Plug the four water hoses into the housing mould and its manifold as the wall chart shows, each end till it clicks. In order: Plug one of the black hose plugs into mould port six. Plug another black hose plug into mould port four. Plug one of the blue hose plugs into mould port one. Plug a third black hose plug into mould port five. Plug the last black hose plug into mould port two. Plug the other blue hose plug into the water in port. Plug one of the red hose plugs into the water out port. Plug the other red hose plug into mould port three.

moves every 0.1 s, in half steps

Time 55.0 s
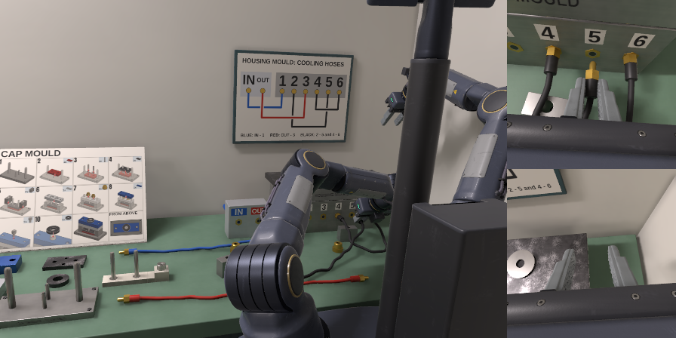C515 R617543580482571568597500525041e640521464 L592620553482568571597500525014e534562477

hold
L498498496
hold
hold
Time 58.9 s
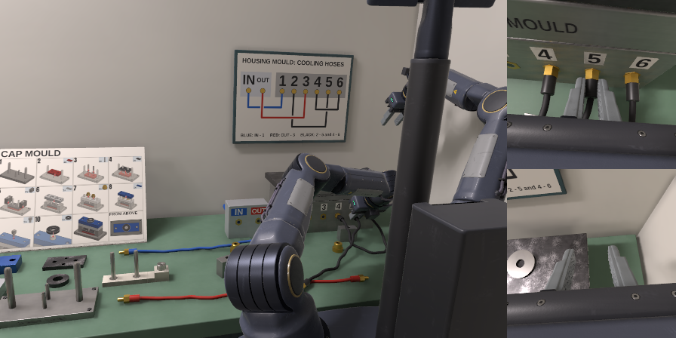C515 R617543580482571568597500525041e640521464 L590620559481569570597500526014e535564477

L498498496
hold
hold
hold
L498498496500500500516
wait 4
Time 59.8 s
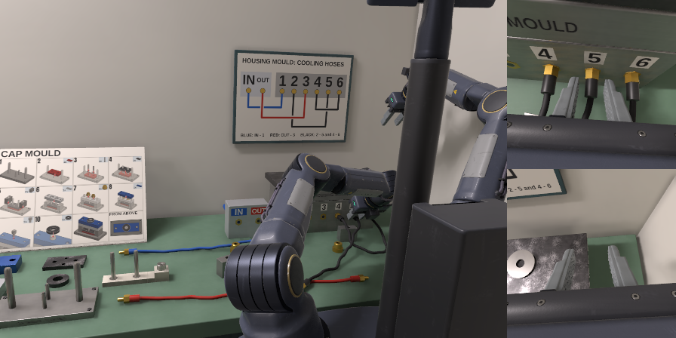C515 R617543580482571568597500525041e640521464 L590620559481569570597500526030e535564477

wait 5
L496498497
L495498498501498502500
hold
hold
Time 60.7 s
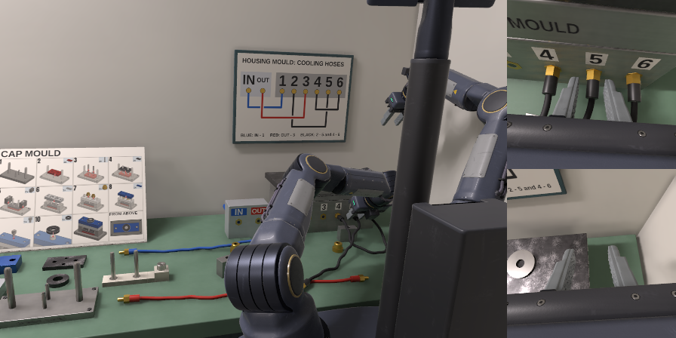C515 R617543580482571568597500525041e640521464 L590620559480568570596501527030e535564477

L501488488
L501478479500498500503
L502462472499494498500
L497452466499490498504
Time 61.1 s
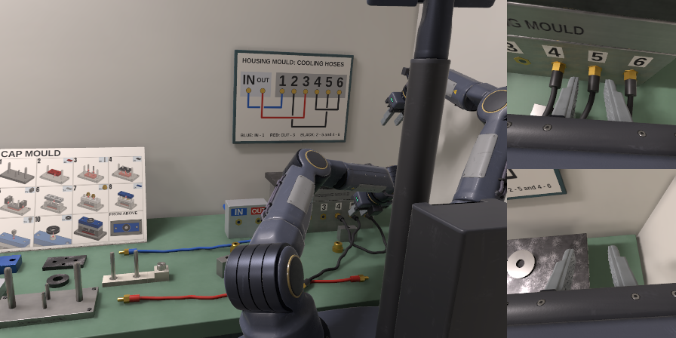C515 R617543580482571568597500525041e640521464 L590615556479569570596500529031e535561476

L480452463500484500500
L461460463500480500500
L432474468499478498500
R496498495 L409488470499476498500
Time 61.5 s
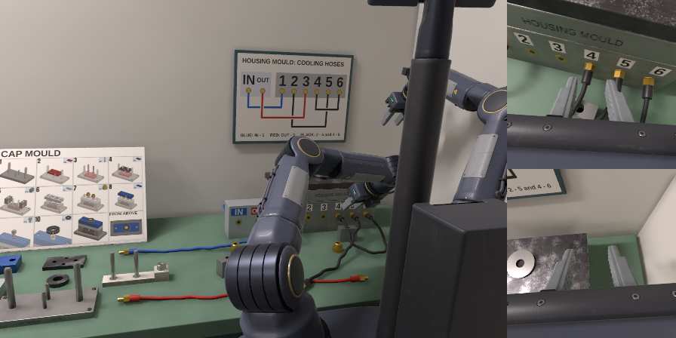C515 R617543580482571568597500525041e640521464 L580607548469569566590499543034e530554475

R487504491500494500500 L395496470499476498500
R475512485500490500500e514506498 L391498470498476501503
R455522475500482500500e519506493 L391498470498476501500
R437534465500474500503e523508492 L391500472499476498504
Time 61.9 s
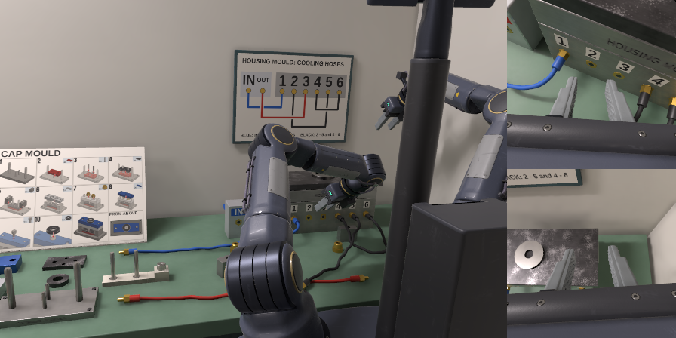C515 R612547577476571566594500533041e643521463 L559607542459569560582500557034e514547474

R424540456499468498500e531514494 L391500472499476498500
R417544451499464498504e535522503 L391500470497476499500
R414546450500464500500e534528511 L391500470497476499500
R415546452498464501500e528530518 L393500471500478500503
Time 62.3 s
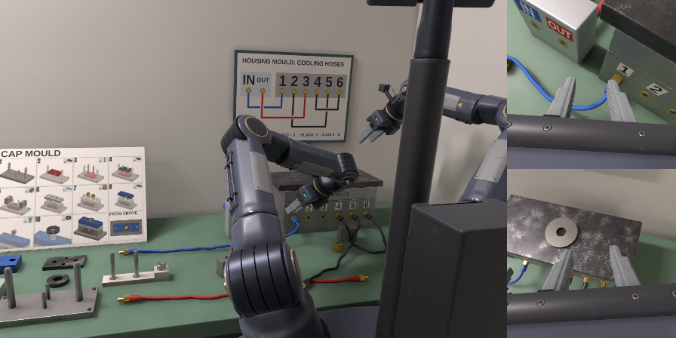C515 R592558566459571557581500559045e649525462 L533607535449570550570499572041e499542471

R412546449497462499500e519526522 L391500470500476500500
R413544448499464498500 L393500471497476499500
R416546444500464500500e515530526 L391500470497476499500
R423544439498462501503e518540534 L392500469499478498500
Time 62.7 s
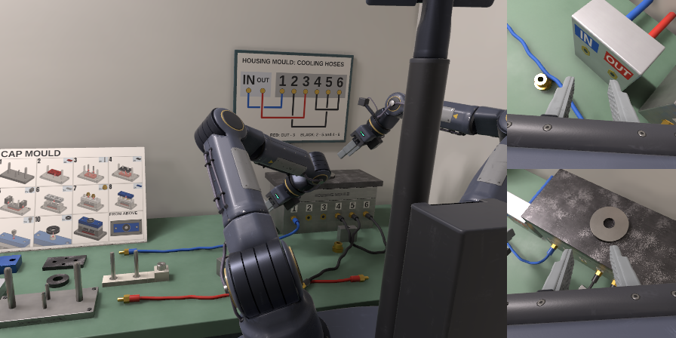C515 R574568555446572543562499578045e653530467 L509607529442571540556499583041e485538464

R428544432497462499500e515536531 L392500469499478498500
R427542426499462498500 L392498469500476500503
R428540421500464500500 L392498469498476501500
R433538423500464500500 L397500469497478499504e452496465
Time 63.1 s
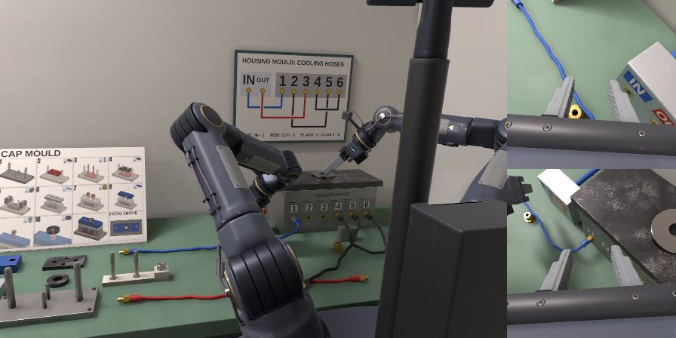C515 R558578539437573526538500593048e655536472 L486607523437572529541499591044e474535456

R434542421499462498500 L392500469499476498500
R435540422499464498500 L393498471500476500500
R437540423499464498500 L396498472500478500500
R441540422499464498500 L395500470499478498500
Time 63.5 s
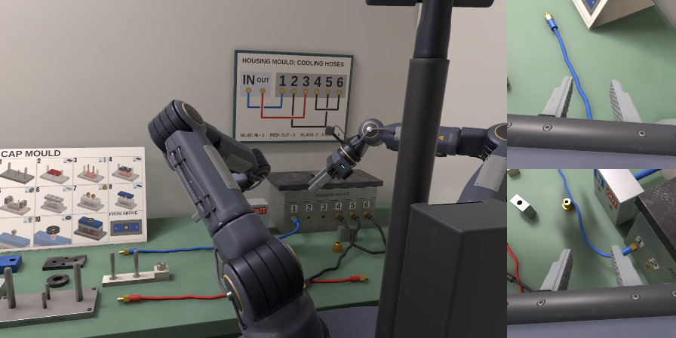C515 R545587522433574508511500599048e653542479 L463607517433572518525499597045e465533447

R453542418499464498500 L394500468499476498500
R468544418500462500500 L396500467500476500503e468504471
R487544416500462500500 L400506470500476500500e469510477
R500544416499464498500 L408514473500478500500e475514485
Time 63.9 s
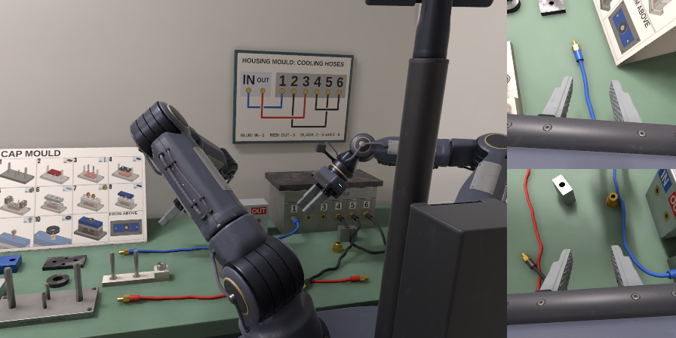C515 R539596507434574491486499599048e652549486 L443608511432573506509499600045e458533440

R507544417499464498500 L420522476500480500500
R510546413500462500500 L430528478500482500500
R511546415500464500500 L451524485500486500500
R512544417499464498500 L471516490500492500500
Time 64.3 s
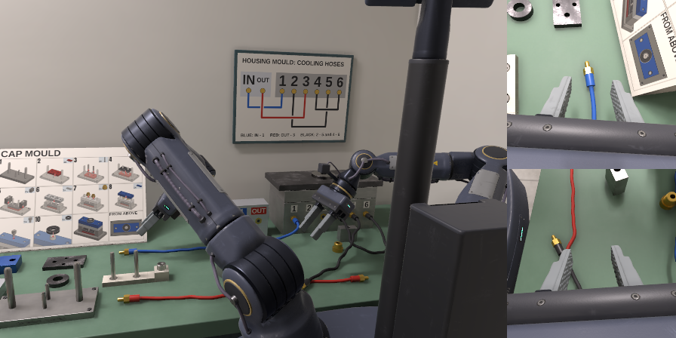C515 R541607486440575472457499590048e653557490 L427614506432573496495500600048e454537439

R512542422501466497500 L486506493500496500500
R510536433501472497500e490518516
R507526450499478498500e493510512
R505516469500486500500e494512510
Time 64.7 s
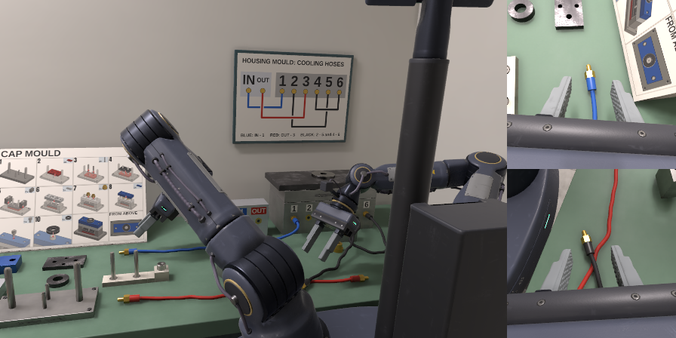C515 R543614474448576461440500580048e651562493 L426615506432573496494500600048e453537439

R504506485500494500500e498510505 L502500499
Re499506503
hold
L501498497
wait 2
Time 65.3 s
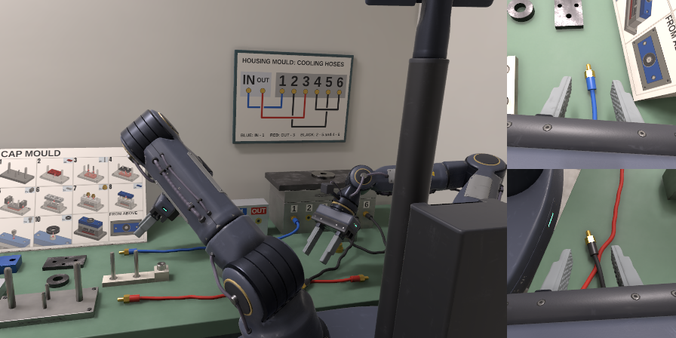C515 R543615473448576460439500579048e651563494 L426615506432573496494500600048e453537439

hold
R502500499 L504498498
hold
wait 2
R497504493500498500492
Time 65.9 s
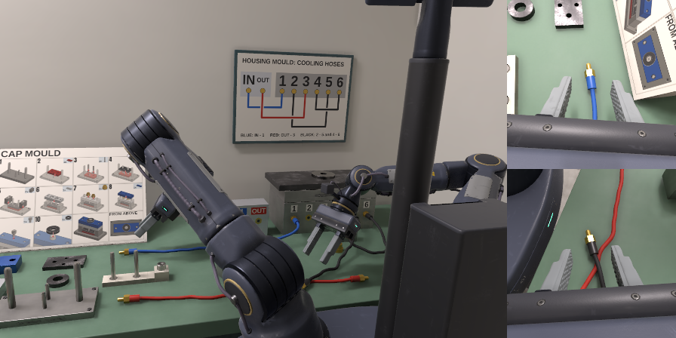C515 R543615473448576460439500579048e651563494 L427615506432573496494500600048e453537439

R490510487500494500484
R482516480500490500500
R474524473500486500482
R470530470500484500500
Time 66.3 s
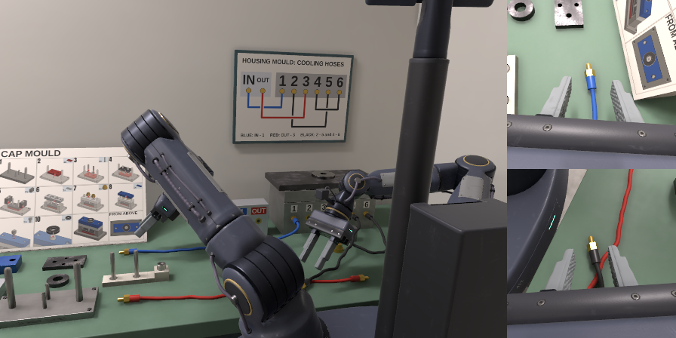C515 R539619469451575456433500574034e645566498 L427615506432573496494500600048e453537439

R470532470500484500500
R478530477500488500500
R485530483
R493530490501498502500
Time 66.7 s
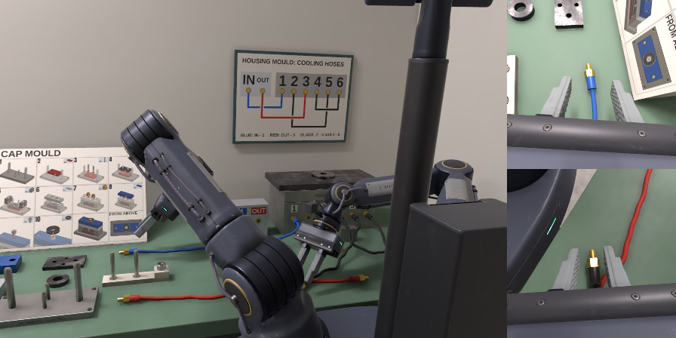C515 R534626464456575452427501568030e637570503 L426615506432573496494500600048e453537439

R498526496
R504520503
R507514506
R513508509
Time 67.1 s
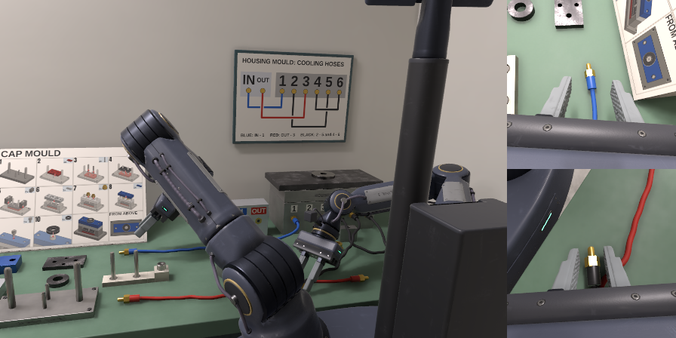C515 R534631464455575451426500568030e637573504 L426615506432573496494500600048e453537439

R515502513
R515498513
R512500512
R511500508
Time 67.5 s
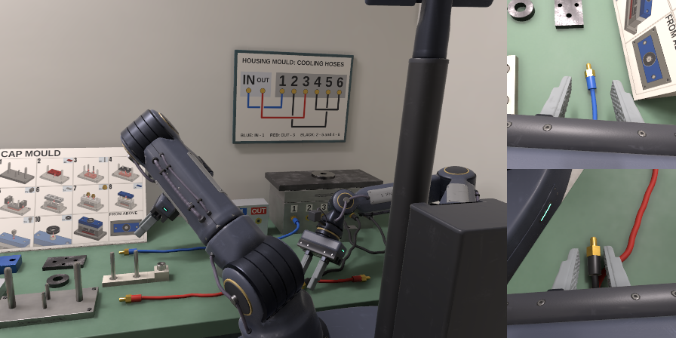C515 R537631467455575452427500568030e640574503 L426615506432573496494500600048e453537439

R507500506
hold
hold
R502500499500500500471
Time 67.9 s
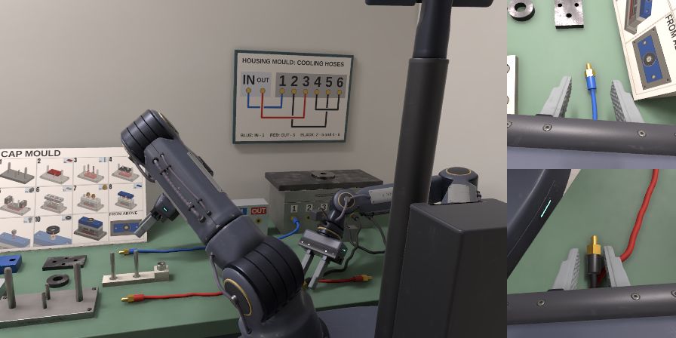C515 R538631468455575452426500568030e641574502 L426615506432573496494500600048e453537439

hold
hold
hold
hold
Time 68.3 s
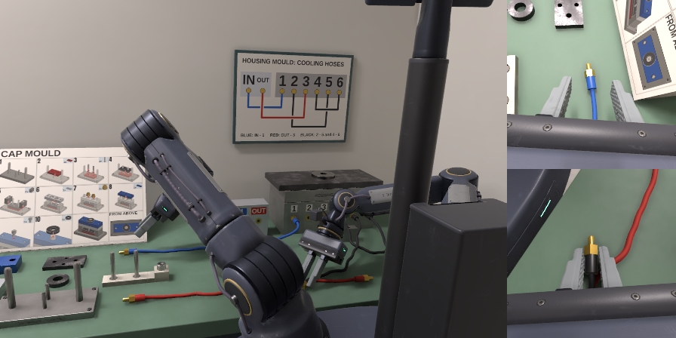C515 R538631468455575452426500568018e641575502 L426615506432573496494500600048e453537439

hold
hold
hold
R501492497
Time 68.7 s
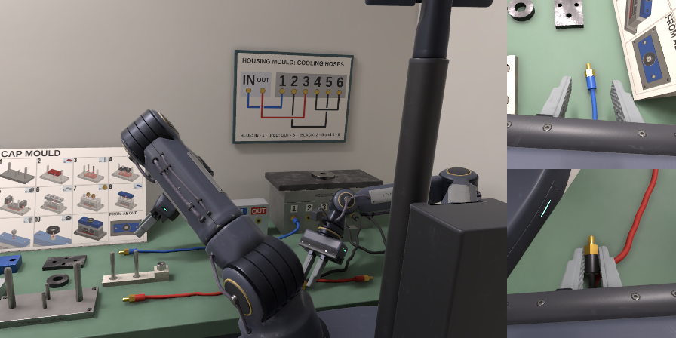C515 R538631468455575451427500568018e641575502 L426615506432573496494500600048e453537439

R499484498502502499500
R497472504502510499500
R493468512500516500500
R487472528500522500500
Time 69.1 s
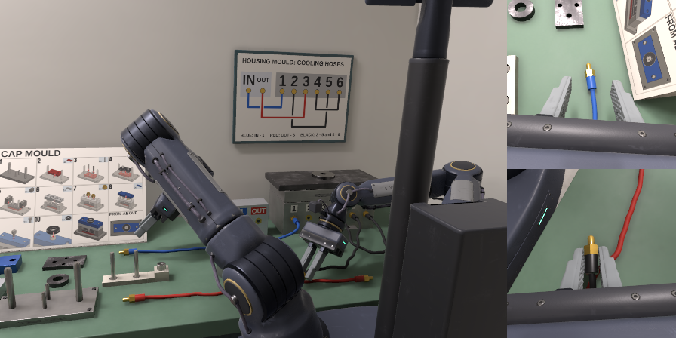C515 R537626471452576456433500574018e642570501 L427615506432573496494500600048e453537439

R480480543500528500500
R475488556500532500500
R474496561500532500500
R475500558500530500500
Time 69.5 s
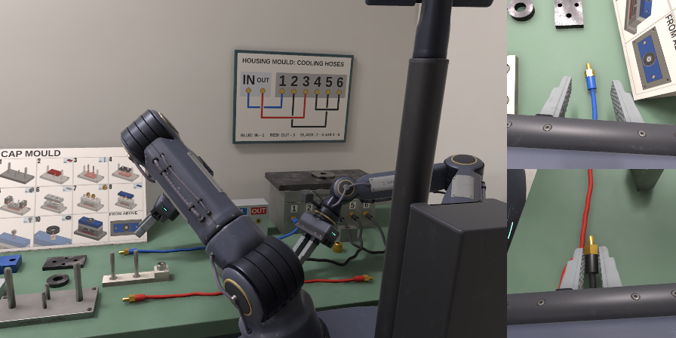C515 R531624483443576468452501587018e642565500 L426615506432573496494500600048e453537439

R477506550503530501500
R483512539503532501500
R490520527500530500500
R496524511500522500500
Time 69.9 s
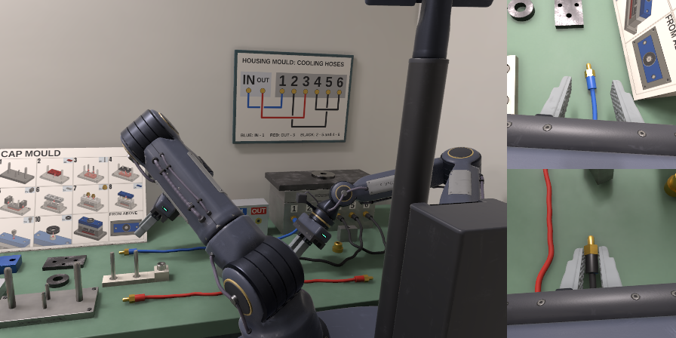C515 R528627491437576481472500596018e640561499 L426615506432573496494500600048e453537439

R500524504502516499500e487472495
R502518499502510499500
R501510497500504500510
R502504499
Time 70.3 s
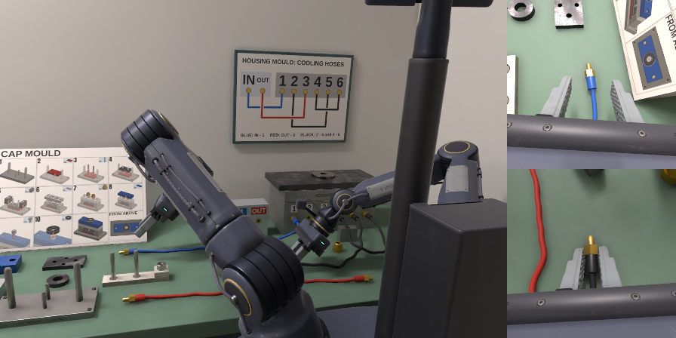C515 R528631491436576486478500598018e637557498 L426615506432573496494500600048e453537439

hold
hold
hold
hold
R505500497
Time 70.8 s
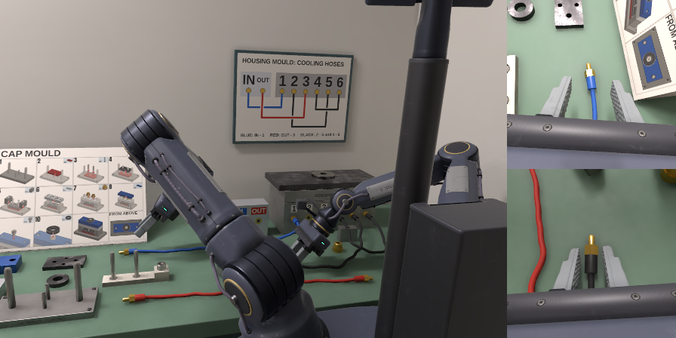C515 R528631491436576486478500597028e638557499 L426615506432573496494500600048e453537439

R510500498
R511500499
R511500499501502502500
hold
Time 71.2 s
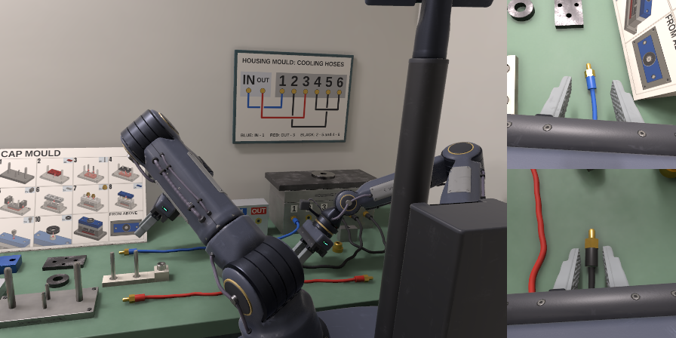C515 R530631491436575486479500598028e640557498 L426615506432573496494500600048e453537439

R503498496500500500500
hold
R501500497500500500473
hold
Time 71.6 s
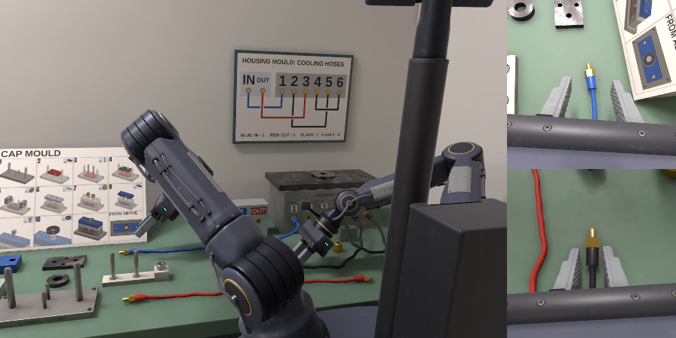C515 R530631491436576486479500598028e640557497 L426615506432573496494500600048e453537439

hold
hold
hold
hold
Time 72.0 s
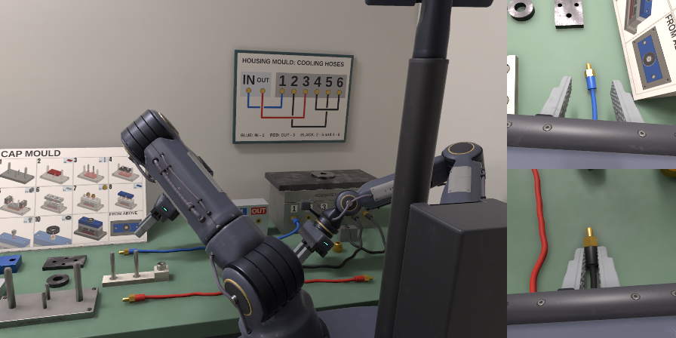C515 R530631491436575486479500598015e640557497 L426615506432573496494500600048e453537439

hold
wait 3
R500490500
R500480500500504500500
R500468500500512500500
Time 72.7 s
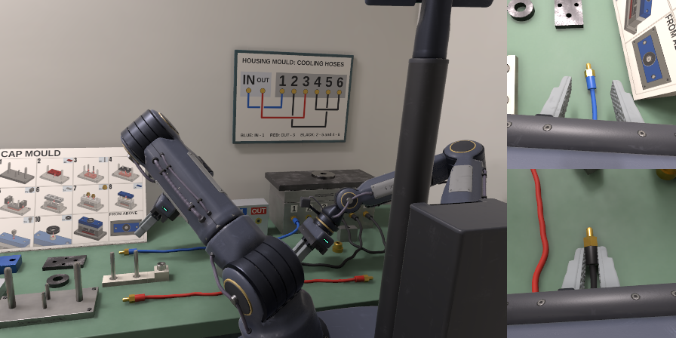C515 R530629491436576488481500598015e640556497 L427615506432573496494500600048e453537439

R500458500500518500500
R503454505500526500500
R505454511501532502500
R510456522501534502500
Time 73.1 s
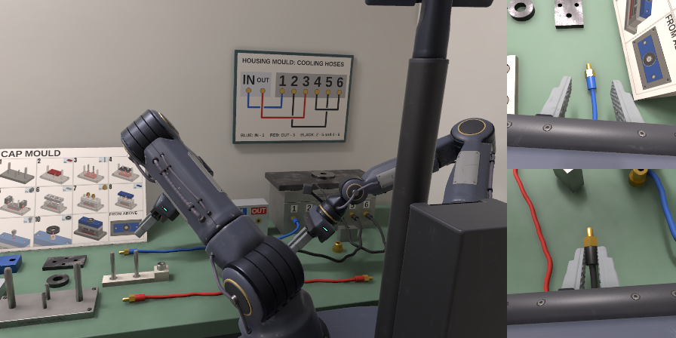C515 R531619494434575501502500600015e639541489 L426615506432573496494500600048e453537439

R516456530500536500500
R522458538500536500500
R525460544500536500500
R528464546500536500500
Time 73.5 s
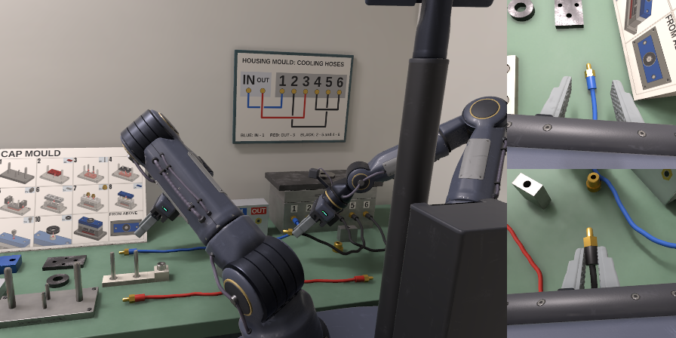C515 R535610503437575519529500596015e638527476 L426615506432573496494500600048e453537439

R529468548502536499500
R531476552502536499500
R533486555500536500500
R535494556500536500500
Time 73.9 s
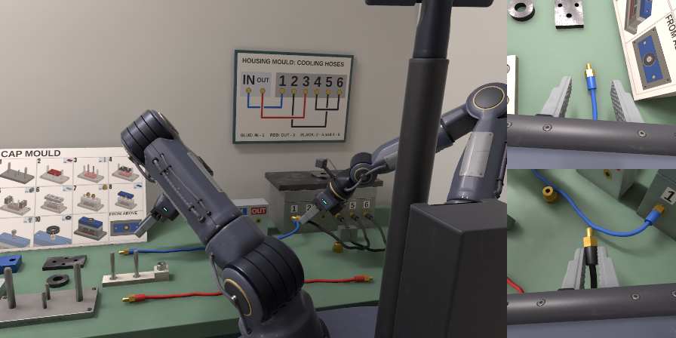C515 R542606515445576535554500584015e634519467 L426615506432573496494500600048e453537439

R536498554502536499500
R536502554502536499500
R536508552500536500500
R535514550500536500500
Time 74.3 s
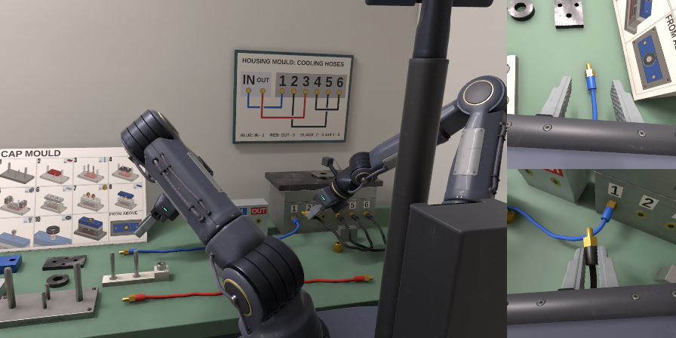C515 R548607525455576547572500570015e628516464 L426615506432573496494500600048e453537439

R533516546500536500500
R526518541500536500500
R522522536500538500500
R515524531503536501500e463510529
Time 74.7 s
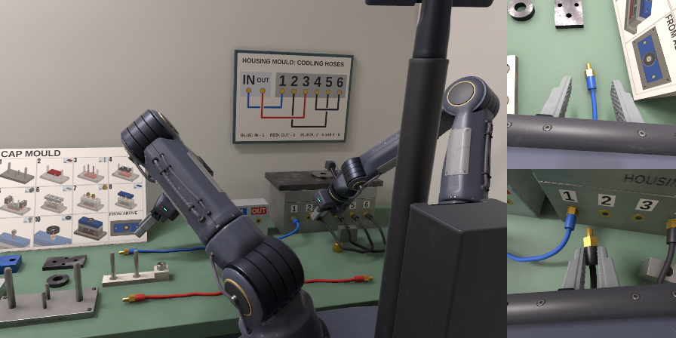C515 R554613536471576559590500544015e622516468 L426615506432573496494500600048e453537439

R507524525503534501500
R500526520500528500500
R500526518500522500500
R500520513500512500500
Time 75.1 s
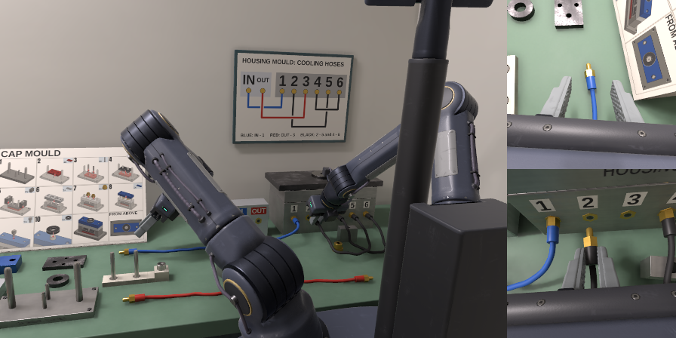C515 R555618540482575563596500527015e615520475 L426615506432573496494500600048e453537439

R500514509
hold
R502502499
hold
hold
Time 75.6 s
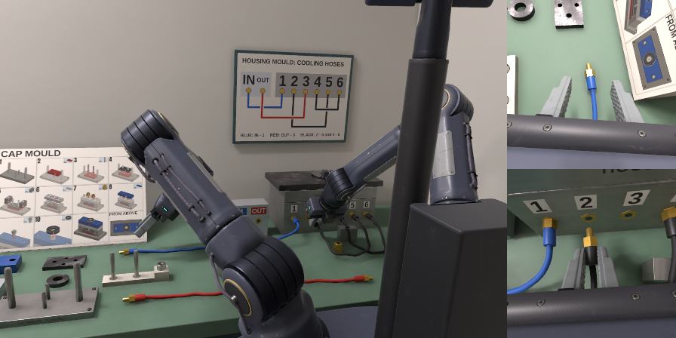C515 R554620542483575564597500526015e613521477 L426615506432573496494500600048e453537439

hold
R501498502501502502500
R498496505501504502500
R499498507
R499498507
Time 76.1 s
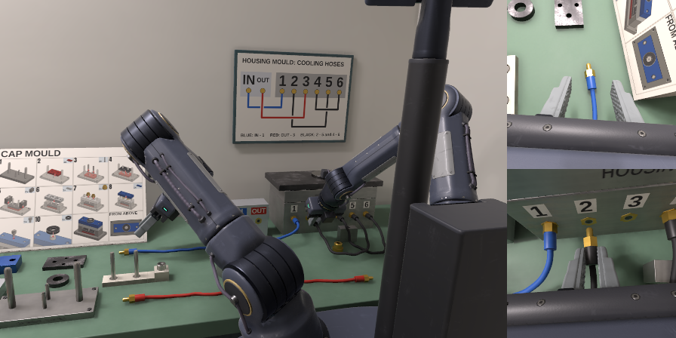C515 R554620543484575564597500524015e613521478 L426615506432573496494500600048e453537439

R498498510
R498498510
R500500509
R500498509
